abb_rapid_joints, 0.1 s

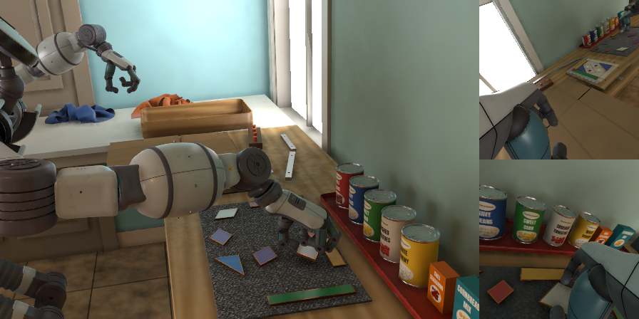R joints 137 72 -110 94 62 -55 71, 825 -560 27, 11 14 -98, 81 -58 1, 24, tips 24 26 134, 25 89 136, 9 54 84. L joints 149 104 -86 127 109 -76 5, 480 441 222, -7 -16 -98, -91 41 0, 19, tips 25 -31 133, 25 -86 135, 9 -54 93. Torso joints 294. Camera 448 -1509 641, 22 91 -35, 97 -26 -6
T_ROB_R: MoveAbsJ [137.5,72.4,-109.7,93.5,62.0,-55.3,71.2], vmax, fine, tool0;
T_ROB_R: g_MoveTo 24.5;
T_ROB_R: Set_thumb [24.4,26.5,133.7];
T_ROB_R: Set_index [25.0,89.0,135.7];
T_ROB_R: Set_middle [8.9,53.7,83.9];
T_ROB_L: MoveAbsJ [148.6,103.9,-86.5,127.1,109.4,-76.4,5.3], vmax, fine, tool0;
T_ROB_L: g_MoveTo 18.7;
T_ROB_L: Set_thumb [24.6,-31.1,133.1];
T_ROB_L: Set_index [25.2,-85.9,135.1];
T_ROB_L: Set_middle [8.8,-54.4,92.8];
Set_torso [293.5];

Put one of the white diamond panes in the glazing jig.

T_ROB_R: MoveAbsJ [138.6,72.2,-108.7,96.7,63.6,-55.6,67.2], vmax, fine, tool0;
T_ROB_R: g_MoveTo 9.9;
T_ROB_R: Set_thumb [25.2,38.8,130.0];
T_ROB_R: Set_index [26.9,76.0,131.3];
T_ROB_R: Set_middle [8.9,53.6,80.6];
T_ROB_L: MoveAbsJ [148.6,103.9,-86.5,127.0,109.4,-76.3,5.2], vmax, fine, tool0;
T_ROB_L: g_MoveTo 18.6;
T_ROB_L: Set_middle [8.2,-54.0,92.1];
